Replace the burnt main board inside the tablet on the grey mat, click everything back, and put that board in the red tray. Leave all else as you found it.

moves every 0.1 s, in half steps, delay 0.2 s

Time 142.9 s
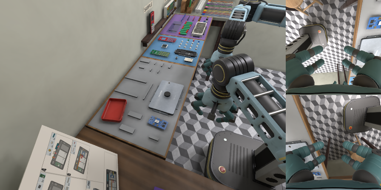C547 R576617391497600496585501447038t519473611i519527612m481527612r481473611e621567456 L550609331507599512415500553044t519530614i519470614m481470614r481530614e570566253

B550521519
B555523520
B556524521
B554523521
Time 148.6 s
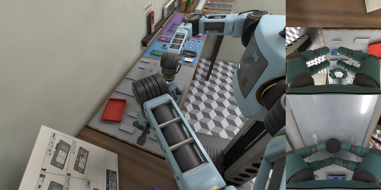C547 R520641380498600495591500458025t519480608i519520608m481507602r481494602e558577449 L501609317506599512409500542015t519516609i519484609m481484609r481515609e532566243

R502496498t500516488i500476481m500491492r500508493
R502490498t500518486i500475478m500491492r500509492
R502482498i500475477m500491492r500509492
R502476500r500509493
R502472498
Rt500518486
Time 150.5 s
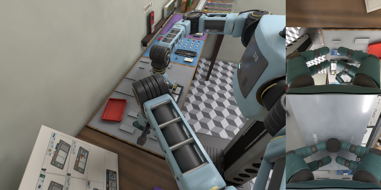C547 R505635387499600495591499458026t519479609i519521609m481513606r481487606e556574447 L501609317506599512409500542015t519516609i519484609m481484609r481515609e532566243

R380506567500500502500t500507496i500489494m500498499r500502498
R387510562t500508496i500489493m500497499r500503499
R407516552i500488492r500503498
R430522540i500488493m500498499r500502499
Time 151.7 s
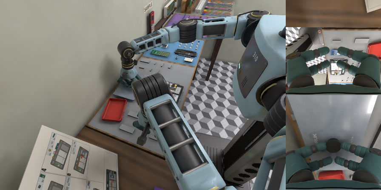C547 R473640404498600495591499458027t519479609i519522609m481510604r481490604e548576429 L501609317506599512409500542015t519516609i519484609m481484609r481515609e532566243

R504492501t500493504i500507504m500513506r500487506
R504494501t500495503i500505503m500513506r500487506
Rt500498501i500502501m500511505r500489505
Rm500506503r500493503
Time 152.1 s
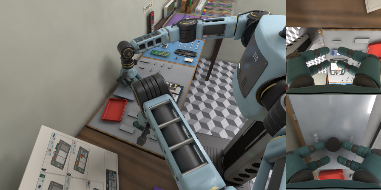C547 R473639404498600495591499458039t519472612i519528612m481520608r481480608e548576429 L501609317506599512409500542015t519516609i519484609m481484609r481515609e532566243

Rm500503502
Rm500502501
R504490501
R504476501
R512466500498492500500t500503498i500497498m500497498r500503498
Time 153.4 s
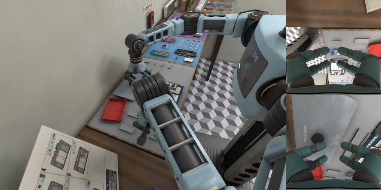C547 R490631403501600493600499500028t519478609i519522609m481521609r481479609e556573448 L501609317506599513409500542015t519516609i519484609m481484609r481515609e532566243

R638500491494422497500t500499501i500501501m500501501r500498501
R638506491495422495500r500498502
R638510491495422495500e552498546
R634514490495422495500m500502501e550502540
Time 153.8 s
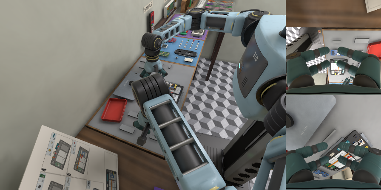C547 R511630401505600492591499541022t519481608i519519608m481518608r481482607e566573458 L501609317506599513409500542015t519516609i519484609m481484609r481515609e532566243

R626520491494422497500e543504530
R607526492494426497500
R585532493496432497500
R556530494496448497500
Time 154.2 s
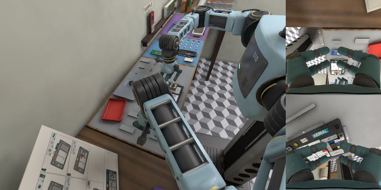C547 R531632400509599493566499575025t519479609i519520609m481520609r481480609e574574465 L501609317506599512409500542015t519516609i519484609m481484609r481515609e532566243

R531520498498468498500
R514510499
hold
hold
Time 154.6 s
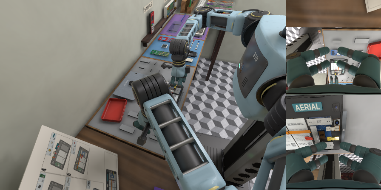C547 R540637399512599494544500590025t519479609i519521609m481521609r481480609e576575465 L501609317506599512409500542015t519516609i519484609m481484609r481515609e532566243

hold
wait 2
R500508500
R500518502
R500522502
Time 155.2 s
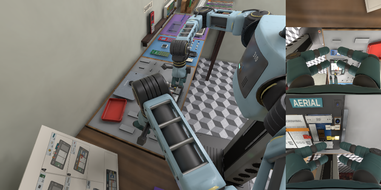C547 R540637399513599494543500590025t519479609i519521609m481521609r481480609e576575465 L501609317506599512409500542015t519516609i519484609m481484609r481515609e532566243

R502522502
R502516500
R502512500
hold
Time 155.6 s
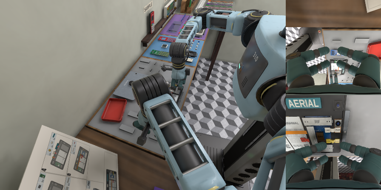C547 R540641399513599494543500590025t519479609i519521609m481521609r481480609e576577465 L501609317506599512409500542015t519516609i519484609m481484609r481515609e532566243

hold
hold
Rt500505500i500496500m500495500r500505500
hold
Rt500505500i500495500m500495500r500505500
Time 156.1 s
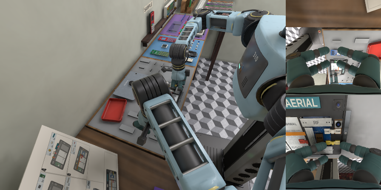C547 R540641399513599494543500590025t519479609i519520609m481521609r481480609e576577465 L501609317506599512409500542015t519516609i519484609m481484609r481515609e532566243

Rt500499500i500496500m500495500r500505500
Rt500499500i500500501m500495500r500505500
Rm500495500r500505500
Ri500501500m500495500r500505500
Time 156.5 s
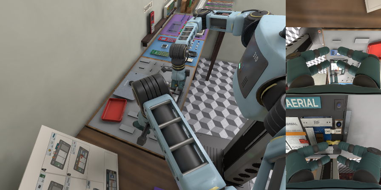C547 R540641399513599494543500590019t519482609i519517609m481514609r481486609e576577465 L501609317506599512409500542015t519516609i519484609m481484609r481515609e532566243

Rm500495500r500505500
Rm500495500r500505500
Rm500495500r500505500
Rt500504498i500495497m500496497r500504497
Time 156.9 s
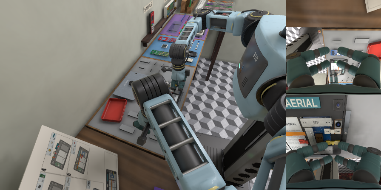C547 R540641399513599494543500590020t519481609i519517609m481509609r481492609e576577465 L501609317506599512409500542015t519516609i519484609m481484609r481515609e532566243

Rt500511493i500484489m500487489r500513488
Rt500501500i500495500m500497500r500502499
Rt500507496i500490494m500492495r500509494
Rt500513490i500481485m500484485r500516485
Rt500518483i500476475m500478474r500522474
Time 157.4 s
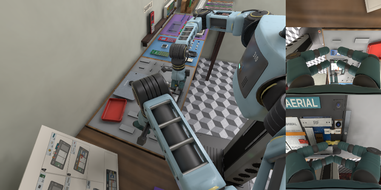C547 R540641399513599494543500590018t519482610i519516609m481506609r481495609e576577465 L501609317506599512409500542015t519516609i519484609m481484609r481515609e532566243

Rm500479475r500521475
Rt500518484m500479477r500521476
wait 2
R502490500
R502482500
hold
R504488501
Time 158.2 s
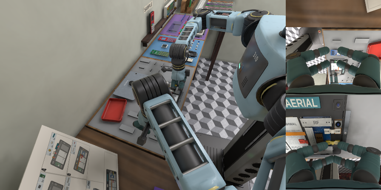C547 R540641399513599494543500590018t519482609i519516610m481504608r481496608e576577465 L501609317506599512409500542015t519516609i519484609m481484609r481515609e532566243

Rt500517486i500475473
R502498500
Rt500516488i500474470
hold
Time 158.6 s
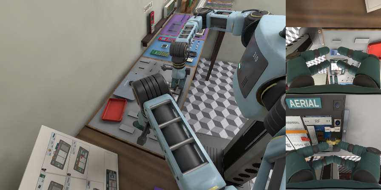C547 R540639399513599494543500590018t519483607i519518611m481504608r481496608e576576465 L501609317506599512409500542015t519516609i519484609m481484609r481515609e532566243

hold
R514488513500502500500t500515490i500475472m500480479r500520478
R527480529500504500500t500512493i500477477m500483484r500517483
R545482555500506500500t500509496i500481482m500486488r500514488
R558494572500508500500t500507497i500484485m500489491r500512491
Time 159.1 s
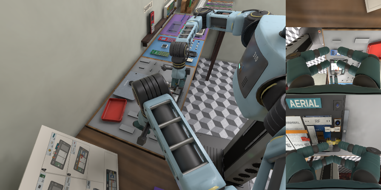C547 R541638400513599494543500590018t519483607i519517611m481505608r481496608e578576467 L501609317506599512409500542015t519516609i519484609m481484609r481515609e532566243

R558516570500508498500t500507497i500486487m500490492r500510492
R549530556500508498500t500507496i500488490m500491493r500509493
R531532532t500507496i500490493m500492494r500508494
R514526515i500492494m500493494
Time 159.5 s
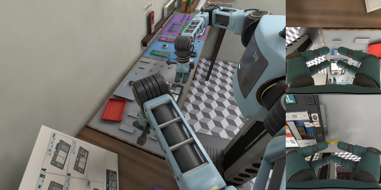C547 R549638410512599493547500588018t519481610i519515608m481505608r481495609e591575473 L501609317506599512409500542015t519516609i519484609m481484609r481515609e532566243

R505518505t500507496i500492495m500493495
Rt500505497i500494496m500495496r500506496
R502506500t500502499i500498499m500498499r500502499
Rt500499500i500501500m500501500r500499500
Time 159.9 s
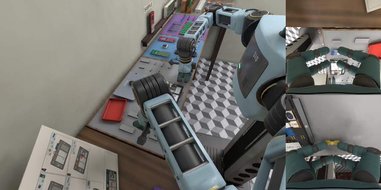C547 R551642413513599493548500588018t519481610i519515608m481506609r481495609e594576474 L501609317506599512409500542015t519516609i519484609m481484609r481515609e532566243

Rt500496500i500503500m500503500r500497500
Rt500494500i500505500m500505499r500495499
Rt500493500m500513499r500486499
Rt500498499i500503501m500512500
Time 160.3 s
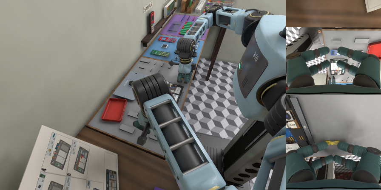C547 R551643413513599493548500588022t519479610i519517608m481508609r481493610e594576473 L501609317506599512409500542015t519516609i519484609m481484609r481515609e532566243

Ri500501501
Rt500503499r500496500
Rt500504499
Rt500504500
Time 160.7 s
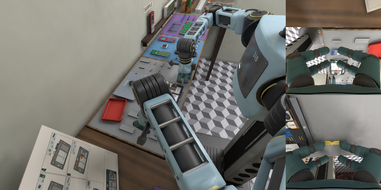C547 R551643413513599493548500588029t519475609i519520609m481520609r481480609e594576473 L501609317506599512409500542015t519516609i519484609m481484609r481515609e532566243

Rt500502500
hold
hold
R502490500
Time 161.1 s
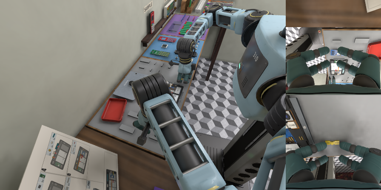C547 R551643413513599493548500588025t519479609i519520609m481521609r481480609e594576473 L501609317506599512409500542015t519516609i519484609m481484609r481515609e532566243

R500482500
R495470495
R486464489500504500500
R466462475500506500500
R444466463500508500500e433490477
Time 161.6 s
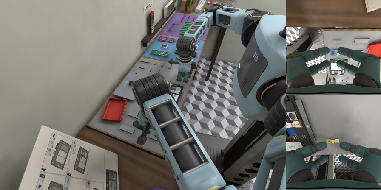C547 R551639413513599493549500587025t519479609i519520609m481521609r481480609e593575473 L501609317506599512409500542015t519516609i519484609m481484609r481515609e532566243

R428476452500508502500
R422490449500508502500
R433504455500506502500
R450514464500506502500
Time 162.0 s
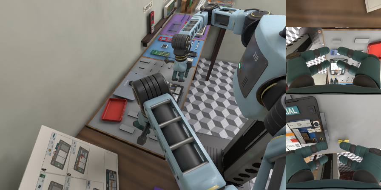C547 R540635406512599493552500585025t519479609i519520609m481521609r481480609e582574469 L501609317506599512409500542015t519516609i519484609m481484609r481515609e532566243

R470514478
hold
hold
hold
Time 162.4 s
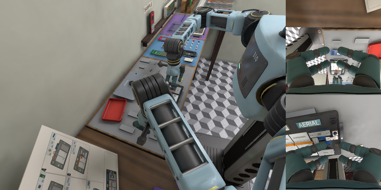C547 R534637401512599493554500584025t519479609i519520609m481521609r481480609e575575465 L501609317506599512409500542015t519516609i519484609m481484609r481515609e532566243

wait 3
R502508500
R502518500
R502522500
R502522500
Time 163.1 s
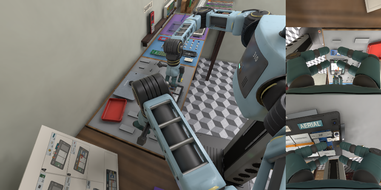C547 R533637401511599493554500584025t519479609i519520609m481521609r481480609e575576465 L501609317506599512409500542015t519516609i519484609m481484609r481515609e532566243

R502516500
R502512500
hold
hold
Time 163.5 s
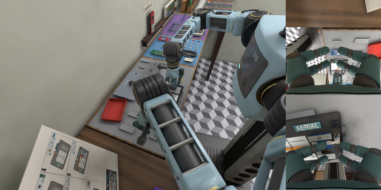C547 R533641401512599493554500584025t519479609i519520609m481521609r481480609e575577465 L501609317506599512409500542015t519516609i519484609m481484609r481515609e532566243

hold
Rt500505500i500495500m500495500r500505500
hold
Rt500505500i500495500m500495500
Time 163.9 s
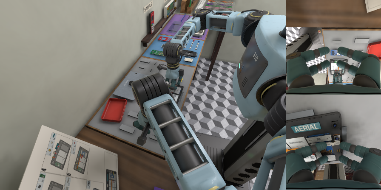C547 R533642401511599493554500584023t519480609i519520609m481520609r481480609e575577465 L501609317506599512409500542015t519516609i519484609m481484609r481515609e532566243

Rt500500499i500499500m500495500r500505500
Rt500500499i500500499m500495500r500505500
Rm500495500r500505500
Rm500495500r500505500
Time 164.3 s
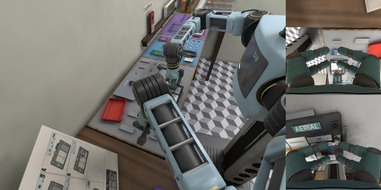C547 R533641401511599493554500584020t519482609i519518609m481514609r481486609e575577465 L501609317506599512409500542015t519516609i519484609m481484609r481515609e532566243

Rm500495500r500505500
Rm500495500r500505500
Rm500495500r500505500
Rt500503498i500495497m500496497r500504497
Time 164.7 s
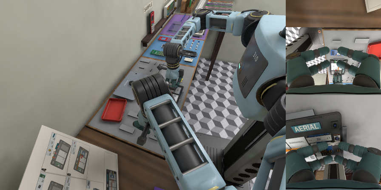C547 R533641401511599493554500584020t519482609i519518609m481508609r481492609e575577465 L501609317506599512409500542015t519516609i519484609m481484609r481515609e532566243

Rt500510493i500485490m500488488r500512489
Rt500516487i500478480m500481478r500519479
Rt500518485i500476477m500480477r500519478
Ri500475476m500481479
Rm500481480r500518480
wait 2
R502490500500502500500
R502482500
R502480500
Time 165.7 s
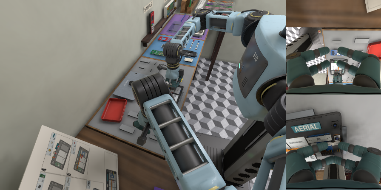C547 R533642401511599493554500584019t519482609i519517609m481505606r481496606e575577465 L501609317506599512409500542015t519516609i519484609m481484609r481515609e532566243

hold
hold
hold
hold
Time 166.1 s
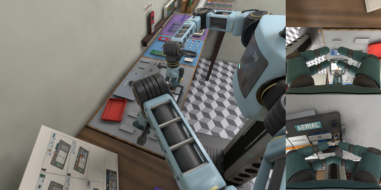C547 R533639401511599493555500584019t519483608i519518609m481505606r481496606e575576465 L501609317506599512409500542015t519516609i519484609m481484609r481515609e532566243

R514488515t500515490i500477478m500484484r500516485
R529480532t500511493i500479482m500487488r500513489
R548484558498498500500t500508496i500483486m500490492r500509493
R562496573t500507497i500485488m500492494r500508494
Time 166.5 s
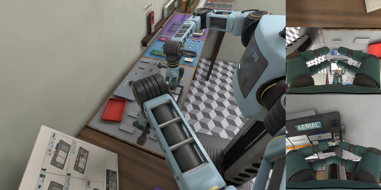C547 R534638402511599493555500583019t519483607i519519610m481505606r481495606e577576466 L501609317506599512409500542015t519516609i519484609m481484609r481515609e532566243

R560516572t500506498i500486490m500493495r500507495
R548530558500498498500t500506497i500488491m500494495r500506495
R530532534t500506497i500489493m500494496r500505496
R515526517t500506497i500490493m500495496
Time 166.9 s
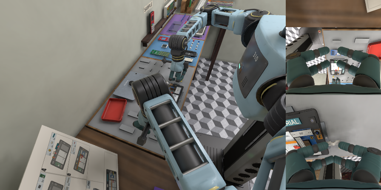C547 R542638413511599492554501584019t519482609i519517609m481505607r481495607e590575472 L501609317506599512409500542015t519516609i519484609m481484609r481515609e532566243

R507518505i500491494r500504497
Rt500504498i500493496m500496498r500503498
R502506500t500501499i500498499m500499499r500501499
Rt500499500i500501500m500501500r500499500
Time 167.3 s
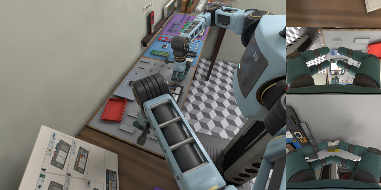C547 R545642416512599492554500584019t519482609i519517609m481506608r481494607e592576473 L501609317506599512409500542015t519516609i519484609m481484609r481515609e532566243

Rt500497500i500504500m500503500r500497500
Rt500494500i500506500m500505500r500495500
Rt500493500i500504500m500512500r500488500
Rt500497500i500501500m500512501r500489501
